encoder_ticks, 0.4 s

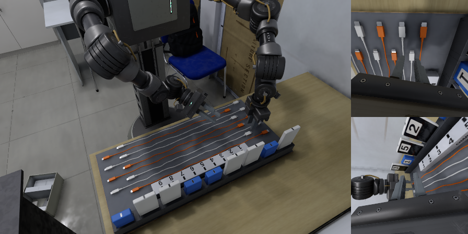R joints 91 6 -146 107 33 -62 -14, 582 21 911, 79 48 -37, -4 -57 -82, 20. L joints 83 13 -107 55 -71 6 29, 628 189 818, -1 -2 -100, 96 -27 0, 25. Torso joints 745. Base. Camera 1014 -352 1529, -61 29 -74, 47 88 -5
3082,2114,383,3261,2422,1342,1891,20,2993,2195,836,2679,1242,2112,2373,25,745,0,0,2048

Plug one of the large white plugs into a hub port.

3082,2114,384,3260,2420,1342,1892,20,2961,2170,848,2612,1242,2087,2469,25,745,0,0,2048
